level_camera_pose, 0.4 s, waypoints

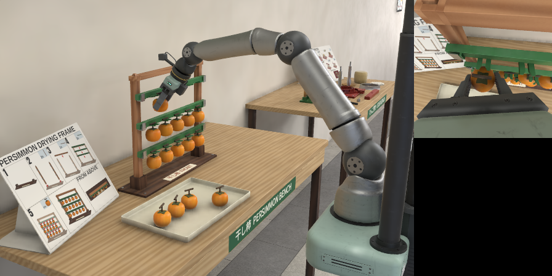R -166 392 1685, -54 82 18, 32 0 95, 52. Base. Camera 714, 0 29 96, 100 0 0
R459598671446582518532500595052 B500500500

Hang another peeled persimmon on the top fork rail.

R458598672445582518531500595050
